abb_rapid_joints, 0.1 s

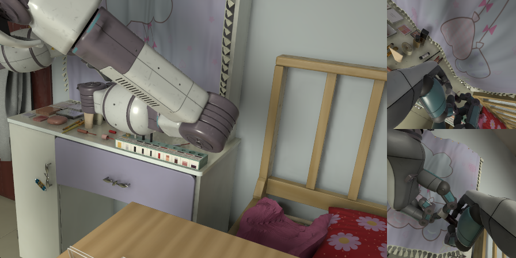R joints 68 38 -87 123 -47 -92 108, 664 -43 213, 86 6 -51, 50 -29 82, 11, tips 25 35 134, 27 77 135, 9 56 79. L joints 59 43 -51 125 -142 64 -43, 648 -8 226, 20 -90 -38, -66 -41 62, 6, tips 24 -38 133, 27 -73 135, 9 -56 78. Torso joints 486. Base. Camera -440 -879 551, 82 46 -33, 51 -86 8
T_ROB_R: MoveAbsJ [67.9,38.2,-87.0,122.7,-47.2,-91.7,107.9], vmax, fine, tool0;
T_ROB_R: g_MoveTo 10.7;
T_ROB_R: Set_thumb [24.8,35.4,133.6];
T_ROB_R: Set_index [26.7,77.1,134.9];
T_ROB_R: Set_middle [8.7,55.7,78.9];
T_ROB_L: MoveAbsJ [58.7,43.0,-51.4,124.9,-141.8,63.8,-43.0], vmax, fine, tool0;
T_ROB_L: g_MoveTo 6.1;
T_ROB_L: Set_thumb [23.6,-37.9,132.7];
T_ROB_L: Set_index [26.9,-73.0,135.4];
T_ROB_L: Set_middle [9.0,-55.7,78.3];
Set_torso [486.3];
Set_base [0.0,0.0,0.0];

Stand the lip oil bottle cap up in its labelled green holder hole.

T_ROB_R: MoveAbsJ [67.8,38.2,-87.0,123.0,-47.3,-91.9,107.7], vmax, fine, tool0;
T_ROB_R: g_MoveTo 20.7;
T_ROB_R: Set_thumb [24.8,29.4,133.6];
T_ROB_R: Set_index [25.7,85.1,134.8];
T_ROB_R: Set_middle [8.7,53.7,87.9];
T_ROB_L: MoveAbsJ [58.7,43.0,-51.3,124.9,-141.7,63.7,-43.1], vmax, fine, tool0;
T_ROB_L: g_MoveTo 0.0;
T_ROB_L: Set_thumb [24.1,-45.8,129.7];
T_ROB_L: Set_index [28.8,-63.0,130.4];
T_ROB_L: Set_middle [9.0,-55.7,78.2];
Set_base [0.1,0.0,0.0];
